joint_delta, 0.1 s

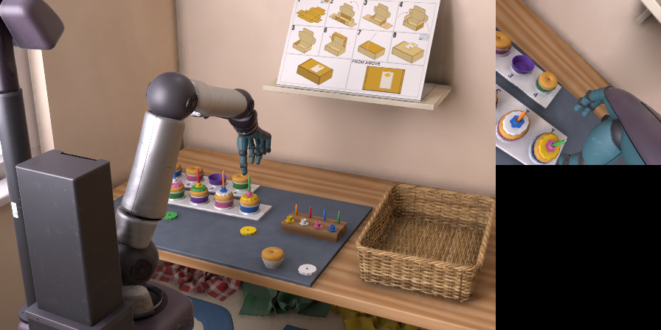R joints 29 19 34 92 -10 35 -2, 606 18 152, 1 0 -100, 99 15 1, 66, tips 15 6 125, 24 87 126, 7 87 125, -10 40 66, -21 39 59. Torso joints 521. Camera -892 -821 830, 81 46 -37, 49 -87 -2

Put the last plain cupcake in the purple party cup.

R629429545600614476368501t500500500i500500500m500500500r500500500l500500500
